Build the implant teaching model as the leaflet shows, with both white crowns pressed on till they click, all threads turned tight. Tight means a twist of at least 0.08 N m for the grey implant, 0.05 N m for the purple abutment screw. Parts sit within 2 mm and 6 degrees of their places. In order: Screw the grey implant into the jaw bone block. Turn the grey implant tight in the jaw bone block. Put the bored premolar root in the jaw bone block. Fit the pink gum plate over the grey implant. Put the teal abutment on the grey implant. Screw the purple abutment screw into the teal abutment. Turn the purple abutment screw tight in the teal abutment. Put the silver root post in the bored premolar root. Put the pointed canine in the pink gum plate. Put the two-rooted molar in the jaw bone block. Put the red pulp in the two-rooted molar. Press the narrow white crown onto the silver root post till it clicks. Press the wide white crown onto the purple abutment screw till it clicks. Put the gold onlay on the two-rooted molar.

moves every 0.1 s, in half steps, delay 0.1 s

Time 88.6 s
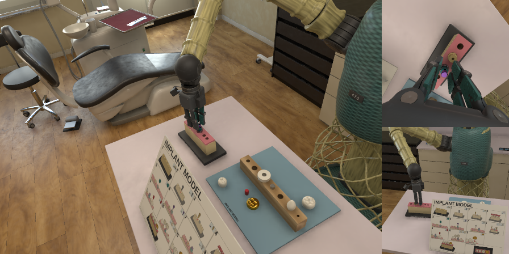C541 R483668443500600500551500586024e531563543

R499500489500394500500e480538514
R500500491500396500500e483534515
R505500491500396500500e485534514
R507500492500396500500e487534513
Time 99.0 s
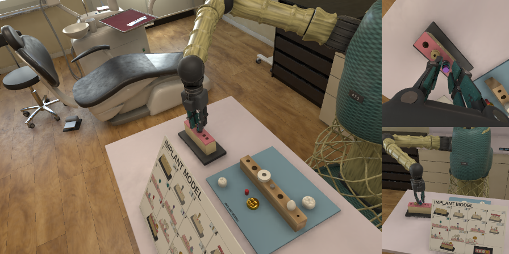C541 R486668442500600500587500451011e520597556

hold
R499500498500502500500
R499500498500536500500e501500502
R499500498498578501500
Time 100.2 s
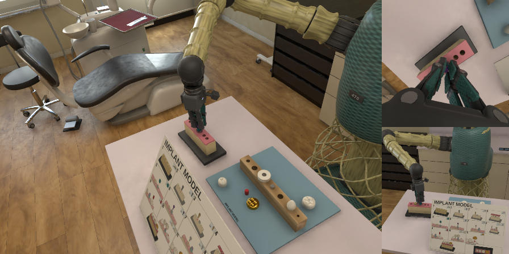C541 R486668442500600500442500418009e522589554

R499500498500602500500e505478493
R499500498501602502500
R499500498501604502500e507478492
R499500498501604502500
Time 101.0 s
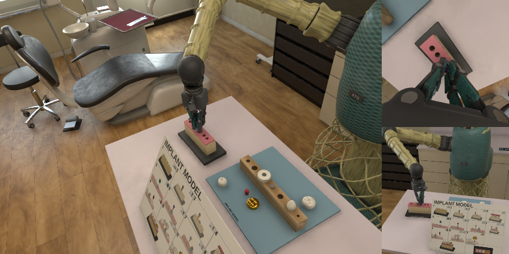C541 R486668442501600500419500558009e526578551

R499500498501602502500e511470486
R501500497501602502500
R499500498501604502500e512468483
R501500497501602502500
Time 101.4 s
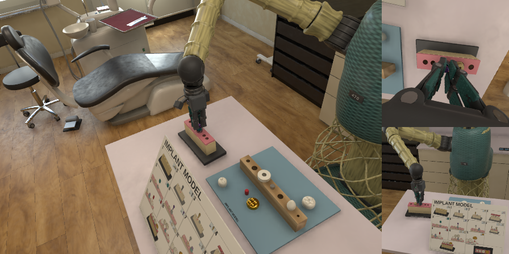C541 R486668442500600500484500599009e528571548

R501502497500602500500e512466479
R501502497500602500500e512468479
R501502497501602502500e514464475
R501502497501602502500
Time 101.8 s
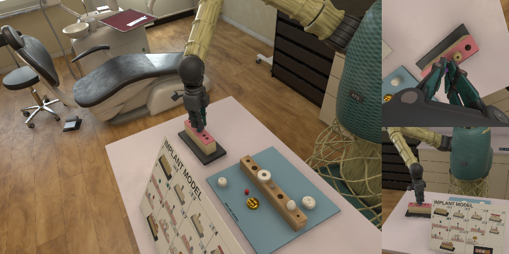C541 R486668442500600500559500581009e531563543

R501502497500602500500e518460469
R501502497500602500500e518462469
R501502497502602499500e522460463
R501502497502600499500e523460460
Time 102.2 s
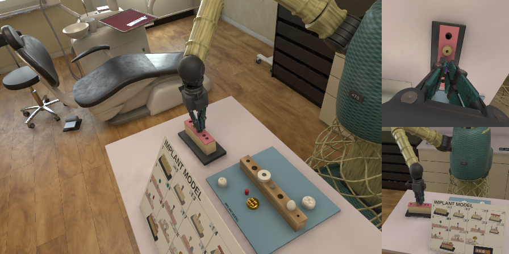C541 R486668442500600500599500516009e536554536

R501502497501568502500
R501502497501526502500
hold
hold
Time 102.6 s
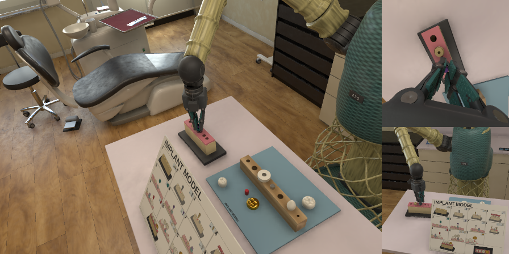C541 R486668442500600500599500485009e538550532

R501502497500498500515
hold
hold
hold
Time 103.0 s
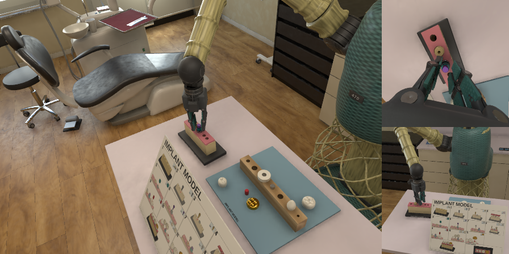C541 R486668442500600500599500485024e538550532

R502498499500482500500
R500498500500440500500e485528528
R500500500500408500500
R499500503499396498500e475546539
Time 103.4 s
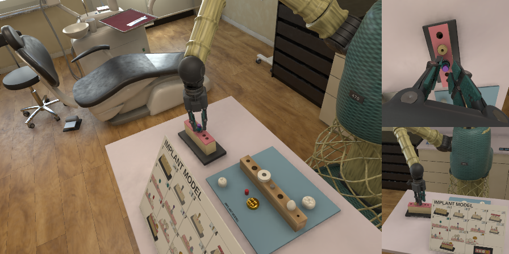C541 R486668442500600500597500525024e535555536

R500500500499392498500e475548539
R499500498500392500500e478546533
R501500497500394500500
R502500499500394500500e484538526
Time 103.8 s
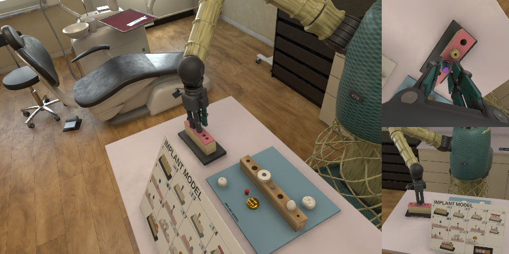C541 R486668442500600500547500588024e531565543

R500500500500394500500
R500500500499396498500e484538521
R502500499499398498500
R500500500500398500500e488534517
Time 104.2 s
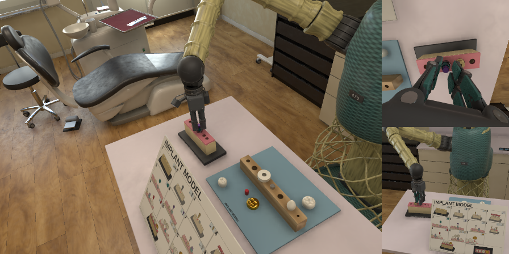C541 R486668442500600500469500595024e527573548

R502500499500398500500
R500500500500398500500e489532514
R502500499500398500500
R500500500500398500500e492528511
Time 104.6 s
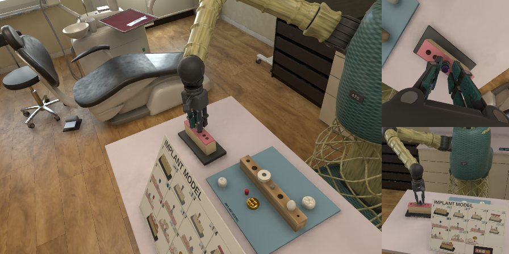C541 R486668442500600500411500545024e525579551

R502500499500398500500
R500500500500400500500e492526511
R499498498500400500500
R499500498499398498500e493526508
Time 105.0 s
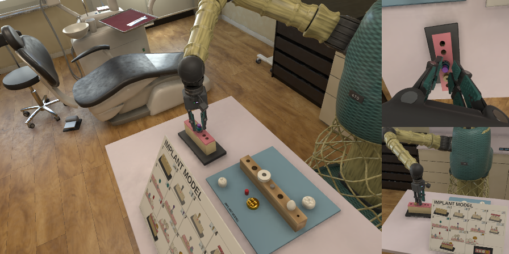C541 R486668442500600500405500470024e523585553

R502500499500398500500
R502500499500398500500e495522507
R502498499500398500500
R500500500500398500500e494524505
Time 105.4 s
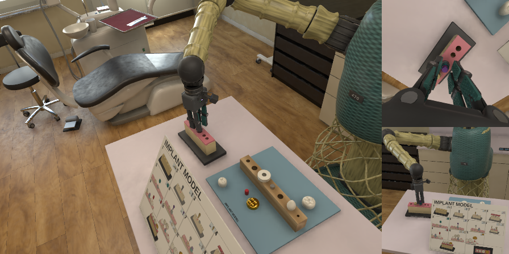C541 R486668442500600500454500411024e522589555

R500500500500398500500
R500500500500422500500e496516504
R502500499500464500500
hold
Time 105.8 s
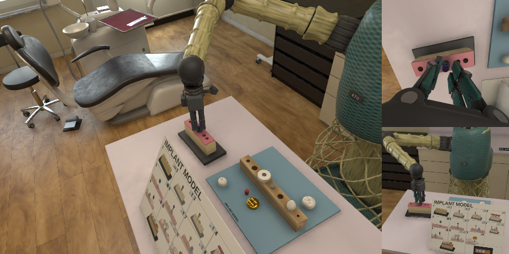C541 R486668442500600500508500400024e521593556

R500500500500500500500
R500498500500500500484
hold
hold
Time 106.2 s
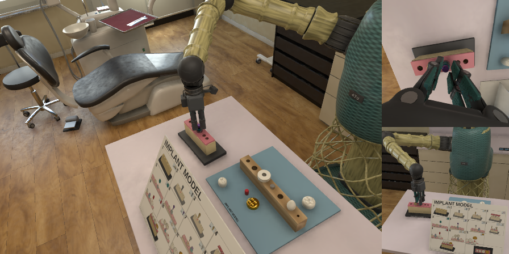C541 R486668442500600500508500400011e521593556

hold
R499500498500508500500
R499500498500544500497
R499500498500582500497e504484496
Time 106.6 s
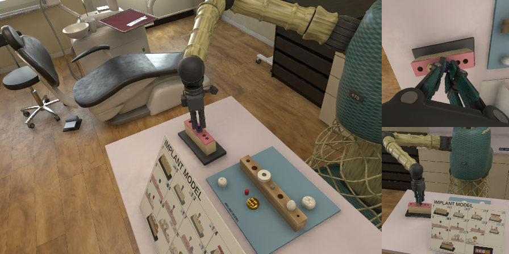C541 R486668442500600500494500400010e522592555

R499500498500600500497e504486496
R499500498501604502500
R499500498501604502500e505478493
R499500498500604500500
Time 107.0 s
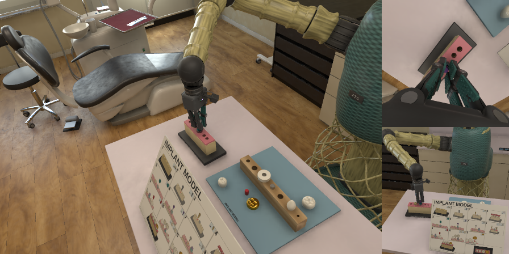C541 R486668442500600500426500433010e523588554

R499500498500602500500e505478493
R499500498501602502500e505480493
R499500498501604502500
R499500498501604502500e506474490
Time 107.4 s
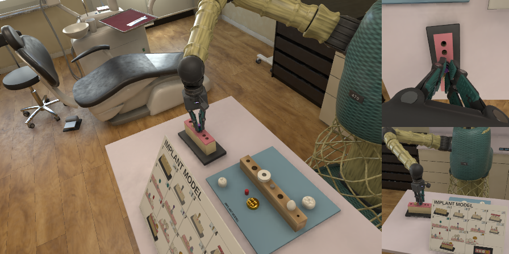C541 R486668442500600500400500504010e524583552

R499500498500604500500
R499500498500604500500e508474489
R499500498501602502500
R499500498501602502500e510470484
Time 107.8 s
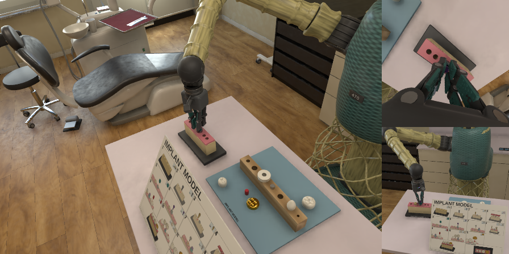C541 R486668442500600500433500574010e526577550

R499500498500602500500e509472487
R499500498500602500500e510470484
R501500497501602502500e513466480
R501500497501606502500e513466478
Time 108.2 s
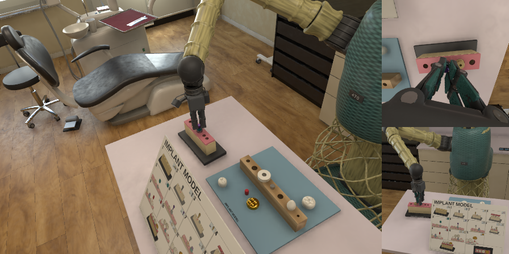C541 R486668442500600500504500600009e528570547

R501500497500606500500
R501500497500606500500e516460474
R501500497503608501500e517460471
R501500497500608500500
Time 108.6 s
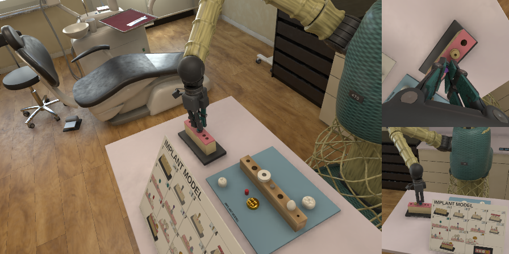C541 R486668442500600500576500565010e532562541

R501500497500608500500e522456467
R501500497501608502500e522456463
R501500497501594502500
R501500497500554500500
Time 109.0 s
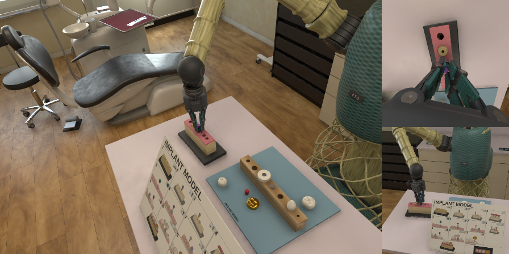C541 R486668442500600500600500492010e537552534

hold
R501500497500502500500
hold
hold
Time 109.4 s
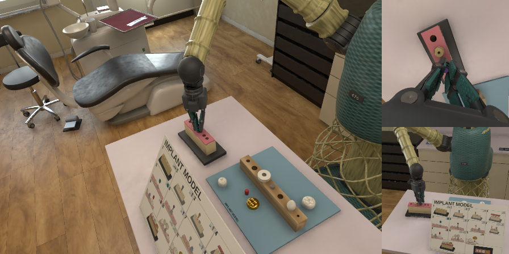C541 R486668442500600500599500485009e537551532

R501500497500500500515
hold
hold
hold
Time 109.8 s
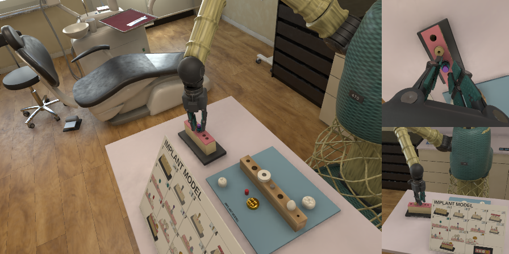C541 R486669441500600500599500485024e537551532

R501496502
R500490500
R502484499e511486495
R502482499e515478490
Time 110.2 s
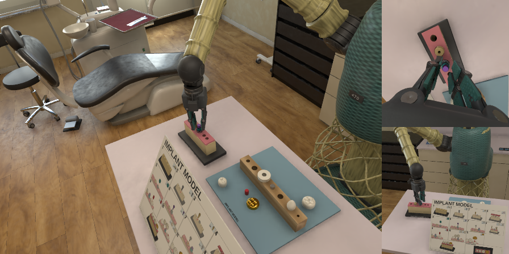C541 R486667442500600500599500485024e539550532

R502484499500498500500e514480488
hold
R500498500
hold
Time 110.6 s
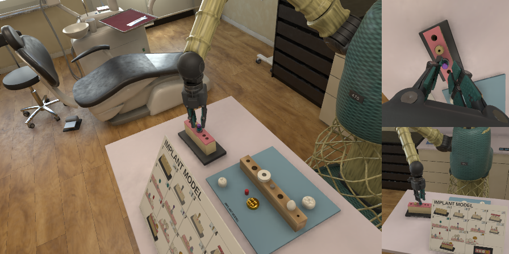C541 R486665442500600500599500485024e540547530

hold
R504494496499494503500
R508490489498486505500
R519492475494468510500
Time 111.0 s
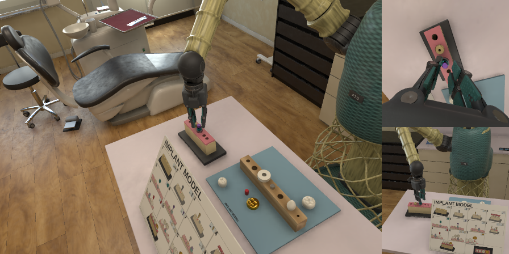C541 R486664441498600499600502491024e541546531

R528496462491450518500e504498513
R536498451492436524500e505496511
R540498446494428528500e510490502
R541498444495426531500e513484494
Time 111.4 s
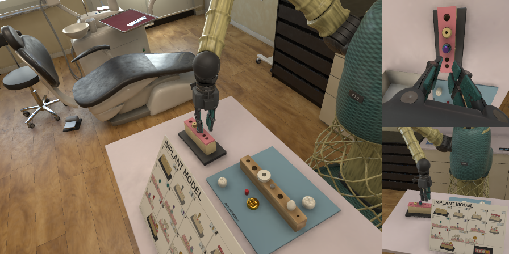C541 R494663431484598490592519535024e543545532

R543498443498428532500e514482484
R544500445503428532500e514480473
R543500443507428532500e511482468
R545498442512426528500e504490467
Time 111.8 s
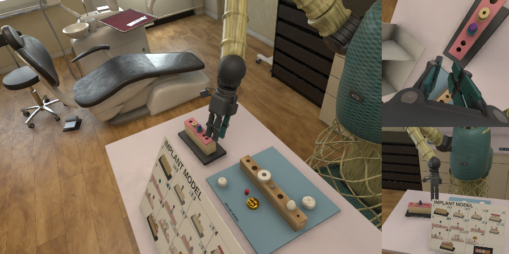C541 R503663418469592478552536578024e545541526

R545498442517426521500e497500468
R545500442520426517500e492506466
R547500441520426517500e488510468
R548500443520426517500e488510466
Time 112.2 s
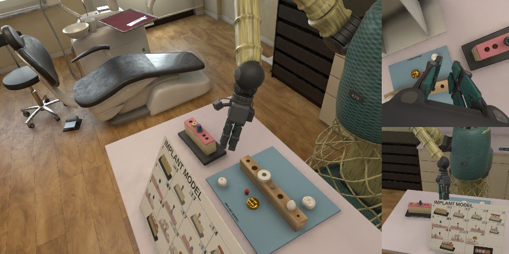C541 R513663405469591473495526596024e544541518

R546500444520426517500e489510463
R545500442523426515500e485516461
R545500442526426512500e480524459
R544500445529428505500e472534456
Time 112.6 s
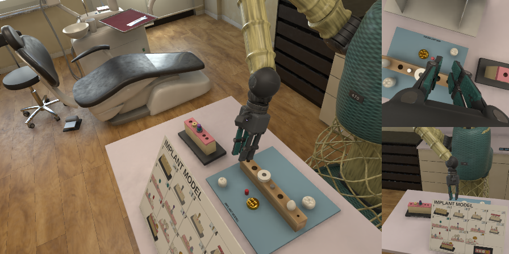C541 R524663392473593474441506580024e541545509

R545500447533428499500e468542449
R545502447533426495500e466550445
R545502447531426491500e468554440
R544502449530426489500e470556435
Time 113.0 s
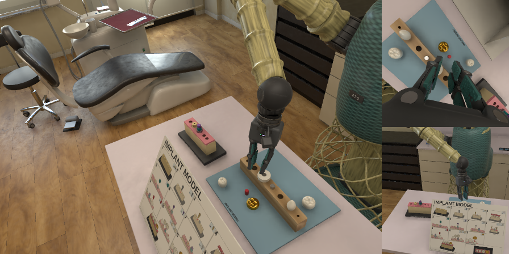C541 R534663381488598487407493536024e534555497

R542508450525428488500e473558433
R533530459519442488500e476558438
R524550472513460489500e479554448
R513552485506478495500e484540468
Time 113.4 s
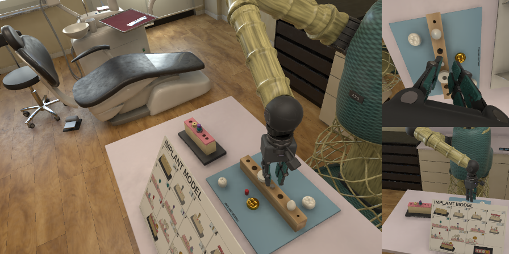C541 R541669372499600500400499492024e529567483

R504540496
R502520499
hold
R500500500
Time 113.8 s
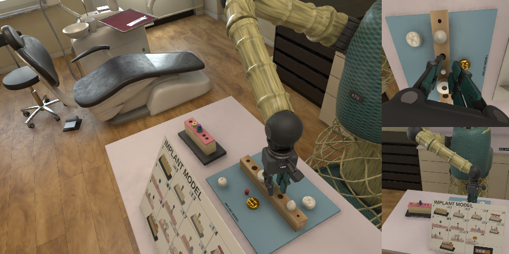C541 R542675371500600500401500489024e528570481

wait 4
R501500502
hold
hold
hold
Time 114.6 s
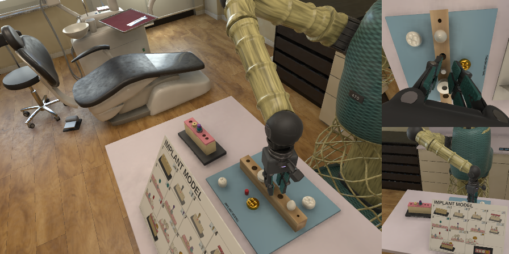C541 R542675371500600500401500489024e528570481

R500508500
R500518500
R500522500
R500520500
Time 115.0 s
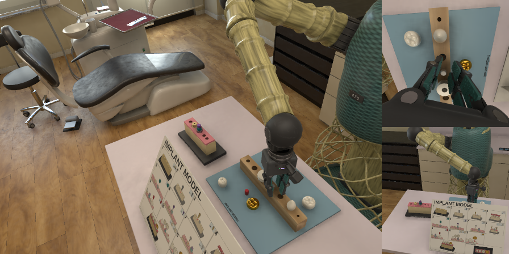C541 R542678371500600500401500489024e527571480

hold
R500502500
R500500500500500500485
hold
